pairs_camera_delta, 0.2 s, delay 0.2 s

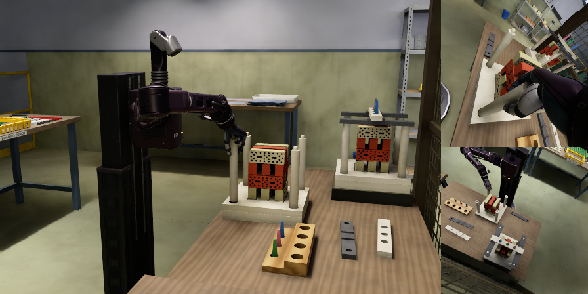R 46 17 1578, 0 98 21, 72 -14 68, 23, tips 13 20 104, 20 55 105, 6 56 105, -8 35 47, -18 35 43. Base. Camera 586, 0 -98 -21

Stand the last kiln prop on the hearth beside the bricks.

position x=+0 y=+7 z=+1 rotation rx=+0.0 ry=+0.0 rz=-0.1 grip=-15 thumb thumb_x=+2 thumb_y=+19 thumb_z=-6 index index_x=-2 index_y=-10 index_z=-3 middle middle_x=+0 middle_y=-9 middle_z=-4 ring ring_x=+0 ring_y=+0 ring_z=+0 little little_x=+0 little_y=+0 little_z=+0 | base forward=+0 left=+0 turn_left=+0.0
